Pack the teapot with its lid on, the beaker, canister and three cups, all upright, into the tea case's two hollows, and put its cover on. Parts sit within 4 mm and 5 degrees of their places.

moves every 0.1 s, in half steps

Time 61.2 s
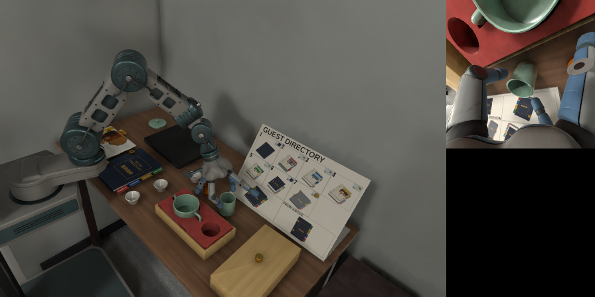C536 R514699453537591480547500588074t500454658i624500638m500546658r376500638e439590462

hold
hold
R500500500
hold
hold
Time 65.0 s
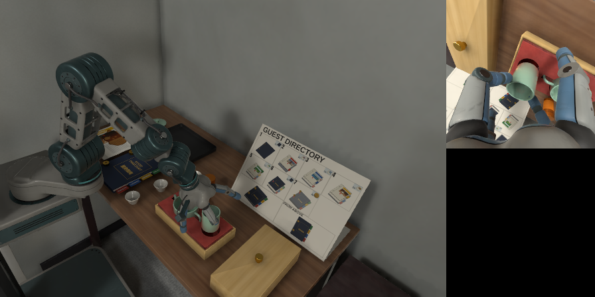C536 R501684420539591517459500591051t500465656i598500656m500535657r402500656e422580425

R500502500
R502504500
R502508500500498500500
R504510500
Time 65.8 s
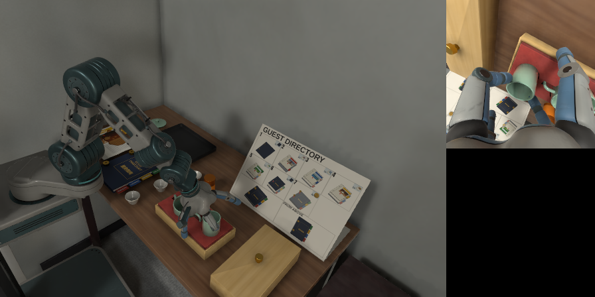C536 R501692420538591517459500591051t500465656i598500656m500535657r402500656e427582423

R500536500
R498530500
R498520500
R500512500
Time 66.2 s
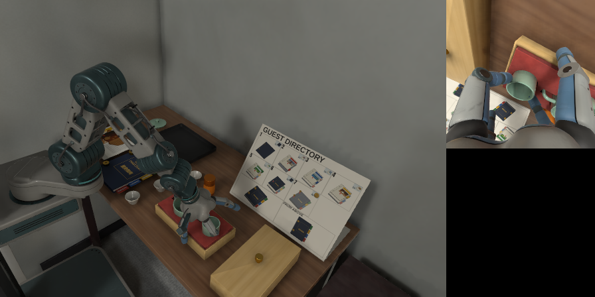C536 R501697420538591517458500591051t500465656i598500656m500535657r402500656e431584421

R500506500
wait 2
Rt500510497m500483494
Rt500501500m500500499
Rt500498500m500502500
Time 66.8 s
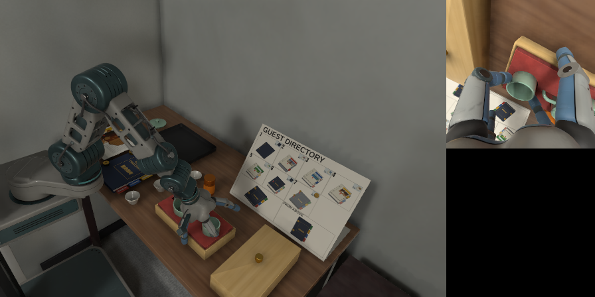C536 R501698420539591517459500591054t500464657i598500656m500537657r402500656e431584421

Rt500496500m500504500
Rt500493500i508500496m500507500r492500496
Rt500492500i515500491m500507500r485500491
Rt500496501i515500491r480500487
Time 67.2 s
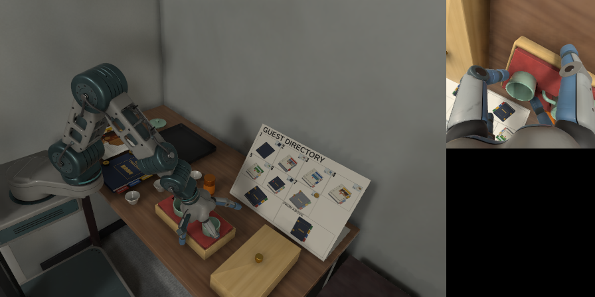C536 R501698420538591517459500591068t500456657i607500651m500543657r393500651e431584421

Ri514500490m500502501r484500489
R500494500i513500490r489500492
R500486500i510500492r493500494
R500474500r495500496
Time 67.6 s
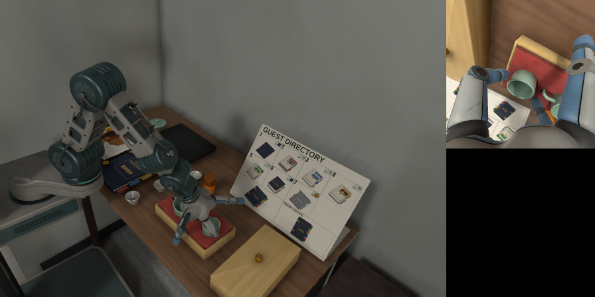C536 R501696420538591517459500591070t500456658i622500640m500545658r378500640e431584421

R500464500i503500497
R500464500
R500474500i501500499
R502484500
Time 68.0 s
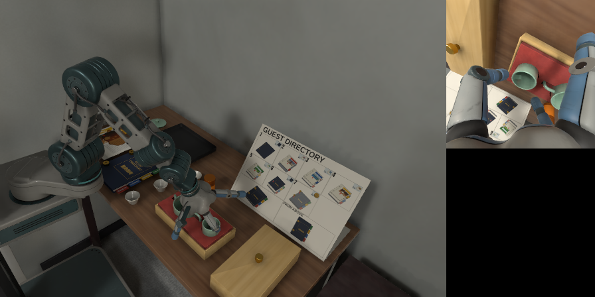C536 R501690420539591517459500591070t500456658i624500638m500545658r376500638e426581423

hold
hold
hold
R498494506498502496500t500503499m500496499
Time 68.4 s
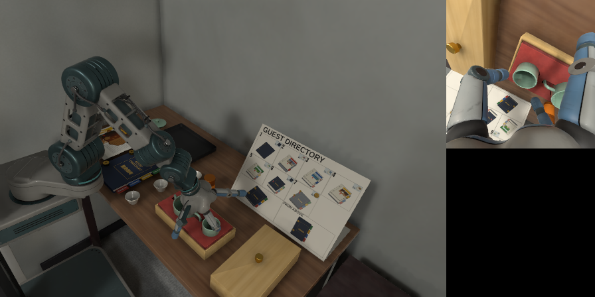C536 R501689420539591517459500591069t500456658i624500638m500544658r376500638e426581423

R496484512494506494500t500510497i496500503m500485496r502500502
R493474524492510490500t500504499i500500501m500494499r501500500
R493468534492514486500t500510498i496500503m500484496r502500502
R486460550495518480500t500501501i501500499m500498500r499500499
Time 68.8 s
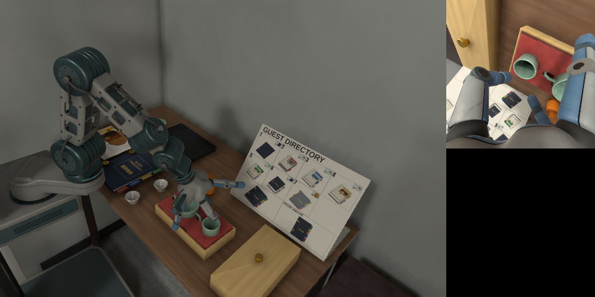C536 R500683425548587510467508594047t500466655i621500640m500531655r377500640e419578430

R482454565497522476500t500497502i502500498m500506502
R480456581505522476500
R477462593511522482500m500507502e428496572
R477470599518522491500e440500566
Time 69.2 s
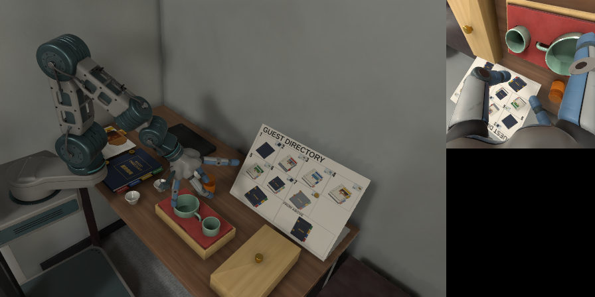C536 R496674443561579505484507598059t500461658i624500638m500539657r376500638e403576444

R475480605520520499500
R477494605520518509500
R481506603515520516500
R487522598507522520500
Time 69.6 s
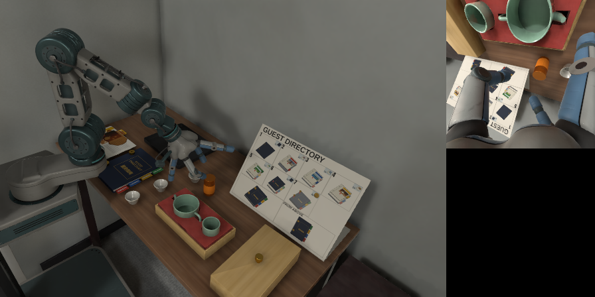C536 R491674464557582506499494600060t500461658i624500638m500539657r376500638e397576455

R491532586499522520500
R496538564495518518500
R501536542492514514500
R501528522492510510500
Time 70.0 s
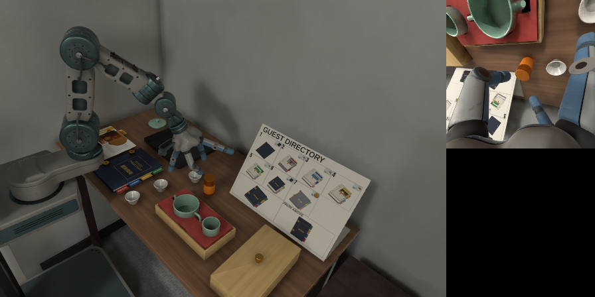C536 R490681476547588496512498599060t500461658i624500638m500539657r376500638e405577465

R502520512494508506500
R502510504
R502504502
hold
hold
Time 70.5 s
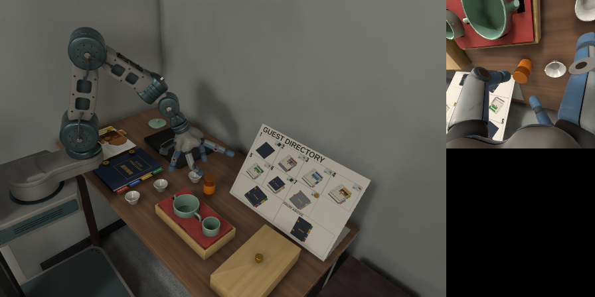C536 R491683477545589493515500599060t500461658i624500638m500539657r376500638e409578468

R504508498
R510520496
R518534495
R524542495
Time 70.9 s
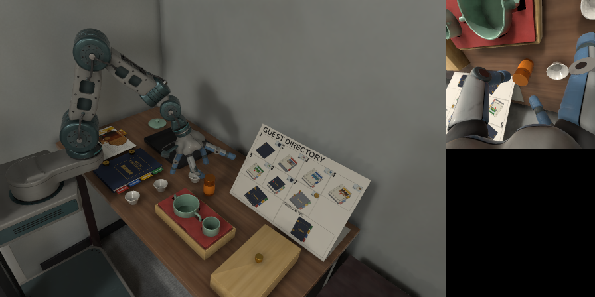C536 R493687477545589493514500599060t500461658i624500638m500539657r376500638e413579469

R524544497
R520540499
R514530498
R510520498
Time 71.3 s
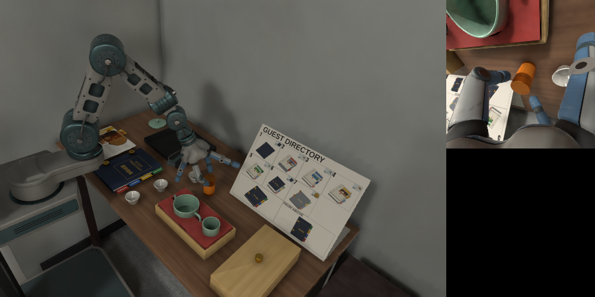C536 R497696476545589493514500599060t500461658i624500638m500539657r376500638e422583470

R506510498
hold
hold
hold
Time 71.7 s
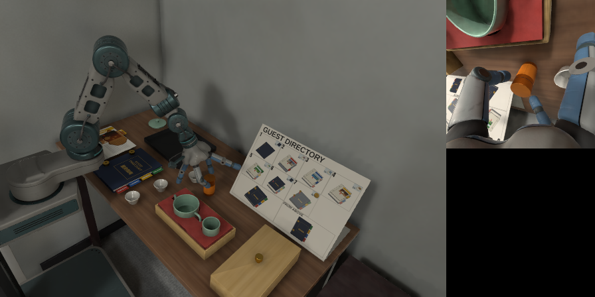C536 R498697476545589493514500599060t500461658i624500638m500539657r376500638e423584471

Rt500512500m500488500
hold
Rt500503499m500496499
Rt500509496i497500503m500485495r502500502
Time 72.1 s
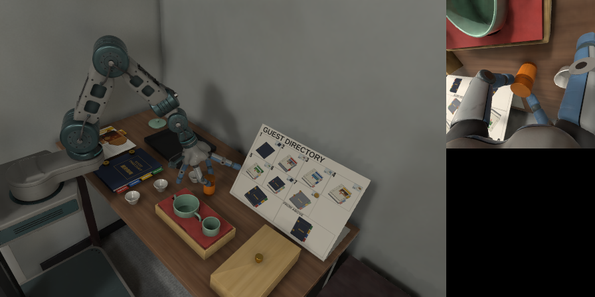C536 R498697476545589493514500599043t500469657i624500638m500531657r376500638e423584471

Rt500515493i494500505m500477490r505500505
Rt500521491i493500506m500470485r507500506
R500494500t500521491i493500505m500470484r507500506
R500482500i493500505m500469484r507500506
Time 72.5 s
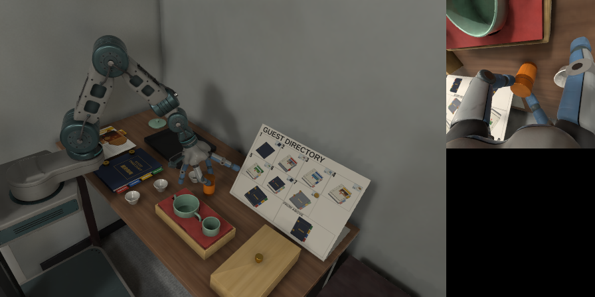C536 R498696476545589493514500599037t500472656i616500644m500528657r383500645e423583471

R500470500i493500505m500469483r507500505
R500464498500498500500i493500505
R500458488500492500500i493500505r504500503
R501452474500484500500i493500504r506500504
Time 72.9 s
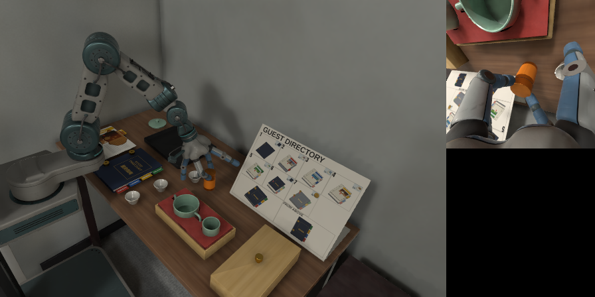C536 R498688474545589495511500599037t500472656i608500650m500528657r390500649e418581468

R502446450500476500500i493500504
R504442426502468500500i492500504r502500501
R507446406502464500500
R507454398500464502500i495500503r501500501
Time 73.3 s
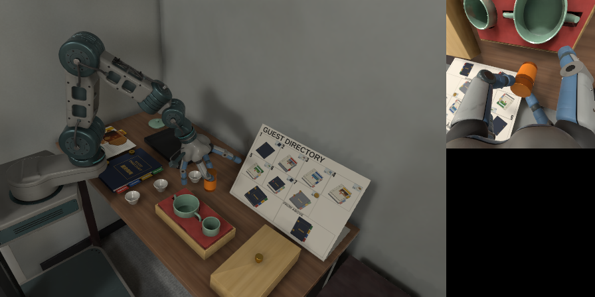C536 R499677459546589506488500599037t500472656i600500654m500528657r393500651e411577455

R507462396500464502500r503500502
R507468394502462500500
R505476388502462500500t500519491r499500499
R507484388500464500500
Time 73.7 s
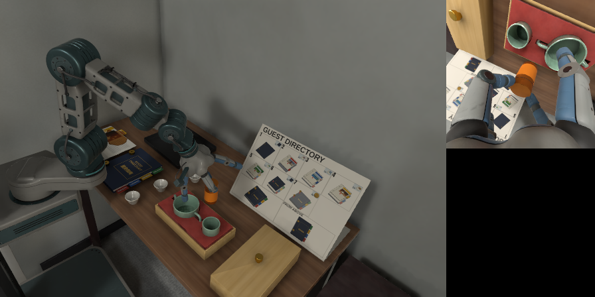C536 R500671437542589517462500592037t500472656i598500656m500528657r395500653e411577440

R507496400500468500500r499500499
R505508416502472500500r503500501
R504514438502478500500
R503516464500486500500r505500502
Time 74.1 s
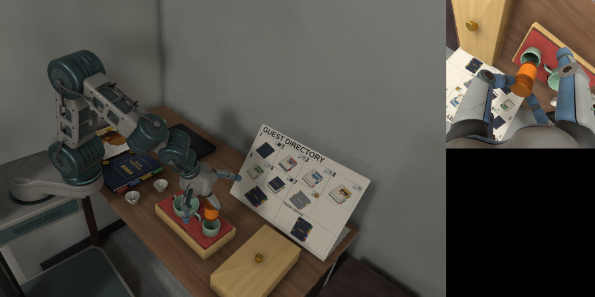C536 R501672421538589525445500583037t500472656i598500656m500528657r397500653e418578425

R500514484500494500500r506500503
R500508492500498500500
R500504496
R500502498
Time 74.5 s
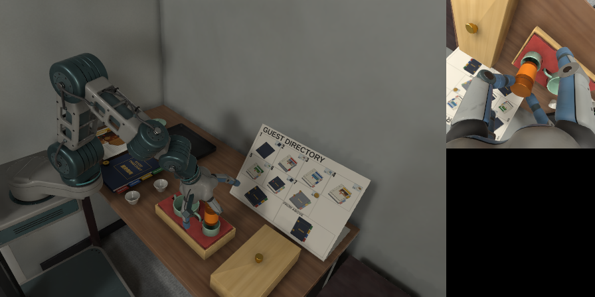C536 R501674420537589526443500582037t500472656i598500656m500528657r402500656e420579423

hold
hold
R500504500
R500508502
R500514502
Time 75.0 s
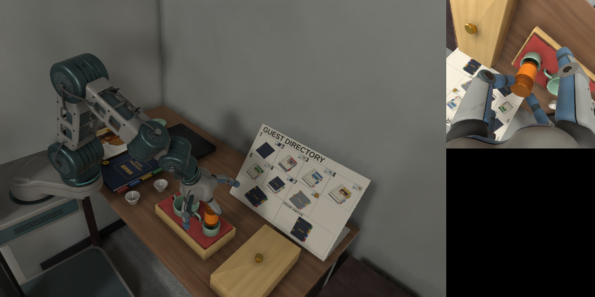C536 R501675420537589526443499582037t500472656i598500656m500528657r403500656e420579422

R500520502
R500528500498500498500
R500534500
R500540500
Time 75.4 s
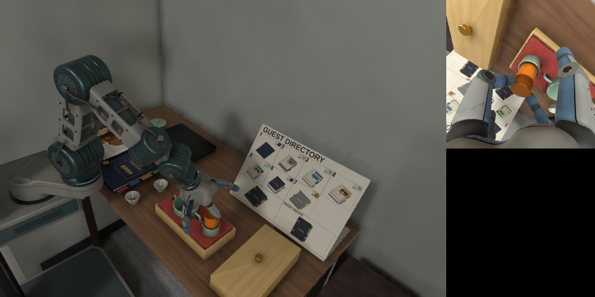C536 R501681420538589525443500582037t500472656i598500656m500528657r403500656e423580422

R500542500
R500540500
R500536500
R498528500
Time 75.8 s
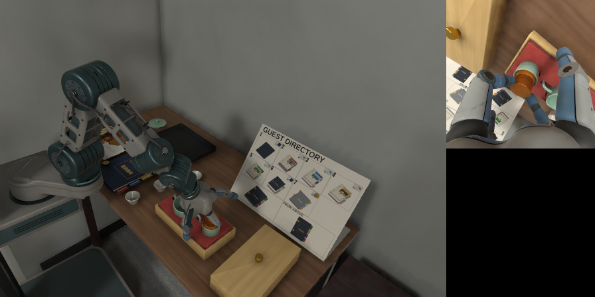C536 R501689420538589525443500582037t500472656i598500656m500528657r403500656e427583419

R498522500
R500516500500500500500
R500512500
hold
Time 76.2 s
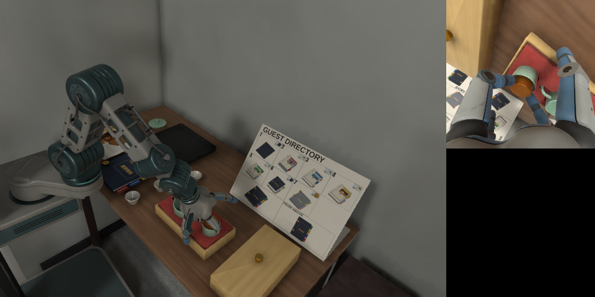C536 R501693420538589526443500582037t500472656i598500656m500528657r403500656e430584418

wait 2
Rt500510496m500483493
Rt500500499m500500501
Rt500498500m500502500
Rt500496500m500504500
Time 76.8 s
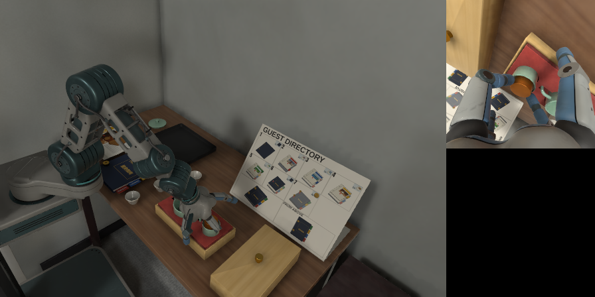C536 R501693420538589526443500582042t500470656i598500656m500531657r403500656e430584418

Rt500494500i508500496m500506499r492500496
Rt500493501i515500491m500506500r485500491
Ri515500491r482500489
Rt500498501i514500490r486500490
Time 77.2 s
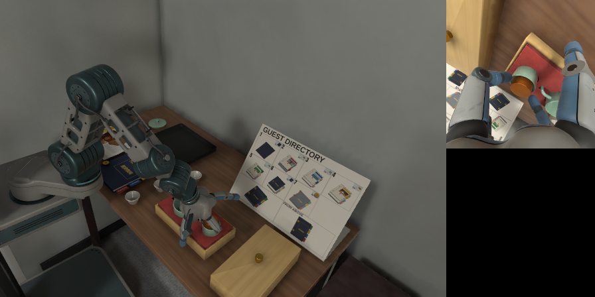C536 R501693420538589526443500582054t500463657i612500648m500536657r387500647e430584418

R500496500i513500490r489500491
R500486500i510500492r491500493
R500474500r495500496
R500464500i503500497r497500497
